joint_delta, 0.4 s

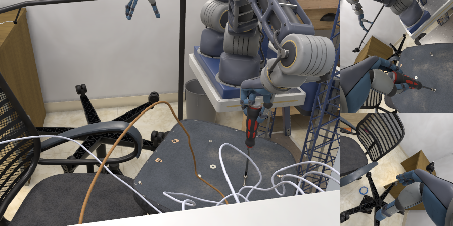R joints -19 -14 10 132 -29 32 50, 521 8 951, 0 0 -100, 100 0 0, 81, tips 13 -10 103, 18 89 104, 3 90 105, -11 90 102. L joints 63 42 -28 73 -149 -107 15, 335 580 876, 2 -4 -100, -30 95 -5, 22, tips 12 -20 104, 20 -53 105, 5 -55 105, -8 -36 47. Torso joints 359. Camera 651 1224 1289, -16 -84 -51, -98 18 1

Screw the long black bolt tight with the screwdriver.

L502491488518536515547485t501478494i499507498m500514493r500500500
